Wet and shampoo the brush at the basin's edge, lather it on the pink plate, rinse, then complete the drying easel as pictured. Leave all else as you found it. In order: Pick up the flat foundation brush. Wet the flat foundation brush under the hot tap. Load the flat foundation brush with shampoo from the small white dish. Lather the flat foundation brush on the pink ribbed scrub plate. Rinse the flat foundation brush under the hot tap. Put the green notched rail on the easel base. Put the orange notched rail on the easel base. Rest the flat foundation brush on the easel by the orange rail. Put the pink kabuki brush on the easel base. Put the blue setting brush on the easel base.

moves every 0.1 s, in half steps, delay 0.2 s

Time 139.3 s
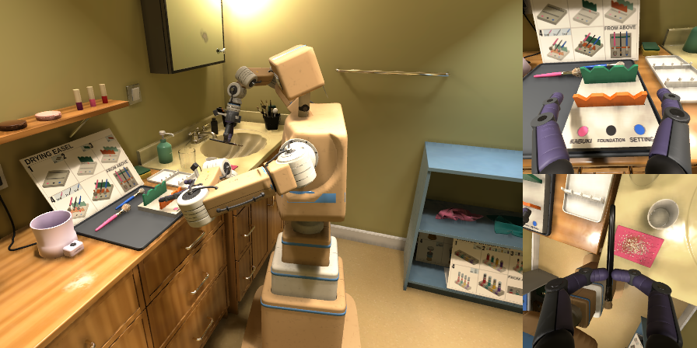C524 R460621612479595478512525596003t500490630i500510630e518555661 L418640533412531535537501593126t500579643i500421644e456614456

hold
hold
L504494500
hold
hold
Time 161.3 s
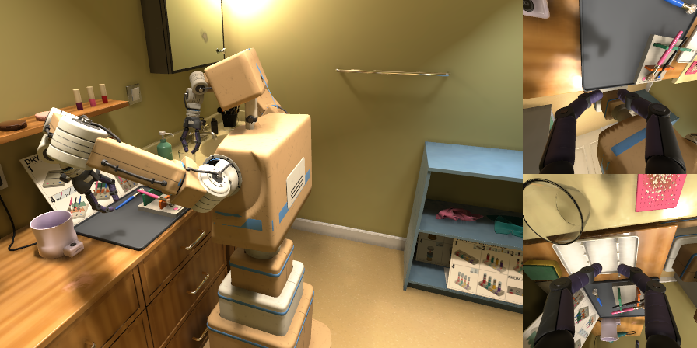C524 R419626605487597478585500448022t500480646i500519647e484556621 L386621475532588534515460590022t500519646i500481647e408553413

B496522533
L501500492 B493532547
B491539559
L504498496500500500500 B490543565
B490544566
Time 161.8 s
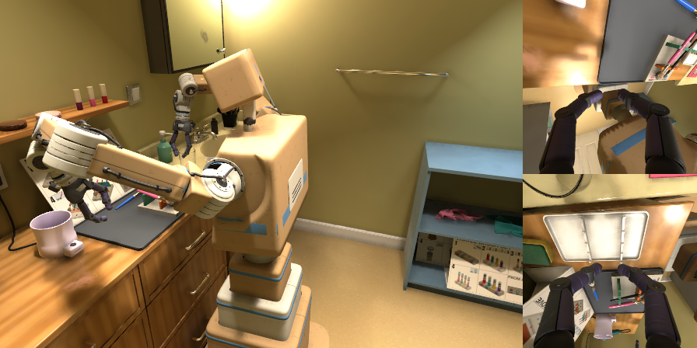C524 R406626584489597476591499458022t500480646i500519647e466555604 L388621452528588537505460591022t500519646i500481647e419553388

B491540560
L502498502 B493533550
B495525537
B497514520
hold
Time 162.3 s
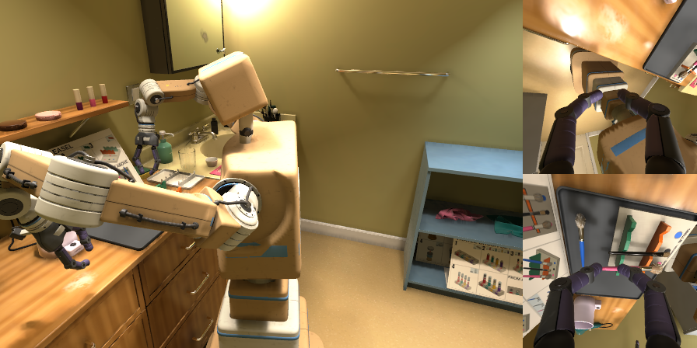C524 R388626540495597475598500479022t500480646i500519647e443556575 L398621407520588543485460590022t500519646i500481647e440553354

hold
hold
hold
hold
hold
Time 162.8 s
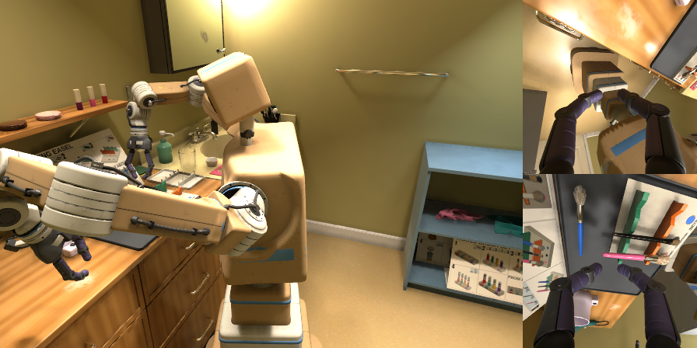C524 R386626537495597474598499481022t500480646i500519647e442556573 L400621403519588543483460590022t500519646i500481647e441553353

hold
R469508516504510500500 L504496502
R438516531510520497500 L504494502
R432522531512520497500
R442524527510518499500
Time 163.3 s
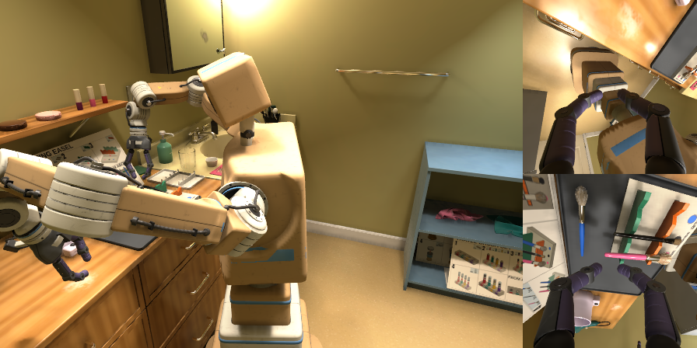C524 R382627539495597477597499476022t500480646i500519647e437556568 L400621403519588543483460590022t500519646i500481647e441552353

R459524519506512502500
R477526512504508502500
R492530505
R500530502
R502518502
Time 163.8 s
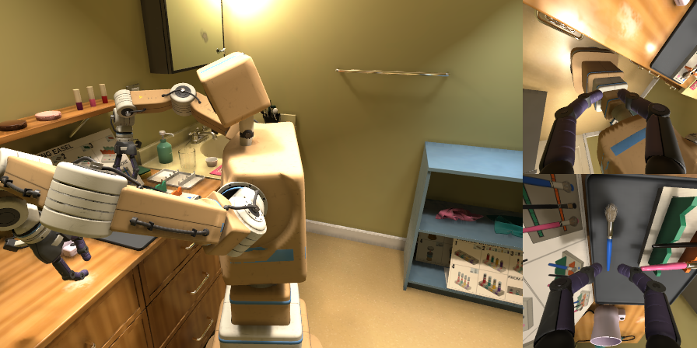C524 R369635545494598483593499464022t500480646i500519647e430562558 L400621403519588543483460590022t500519646i500481647e441552353

hold
hold
R504498500
hold
hold
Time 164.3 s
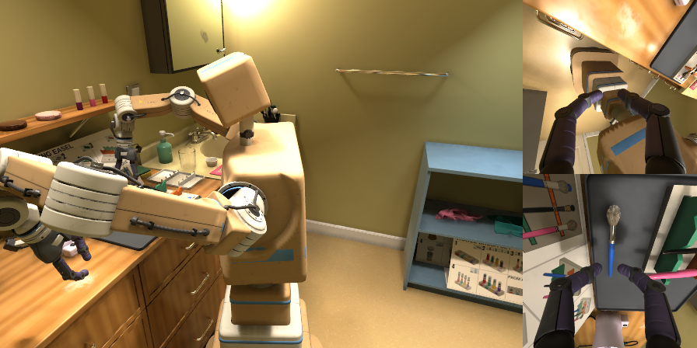C524 R369638545494598483593500464022t500480646i500519647e430563559 L400621403519588543483460590022t500519646i500481647e441552353

R504520496
R505542492
R504546494
R504540496
R504534498
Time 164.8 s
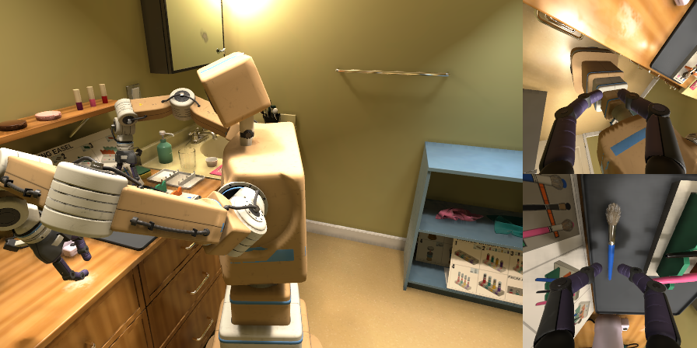C524 R369644544494598484593500464022t500480646i500519647e429567561 L400621403519588543483460590022t500519646i500481647e441552353

R504528500
R504520500
R504512500
R504506502
hold
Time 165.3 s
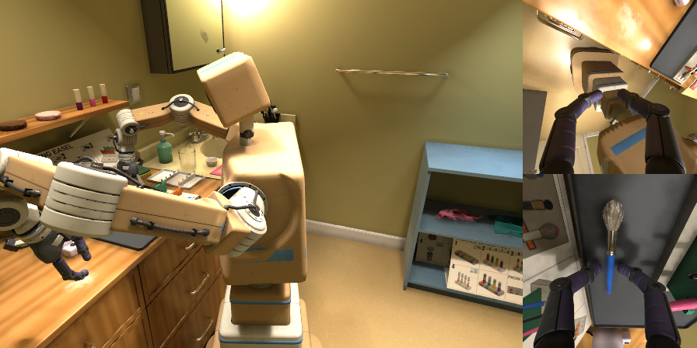C524 R369653543494598483593500464022t500480646i500519647e428571562 L400621403519588543483460590022t500519646i500481647e441552353

hold
Rt500505500i500495500
hold
hold
Rt500505500i500494500
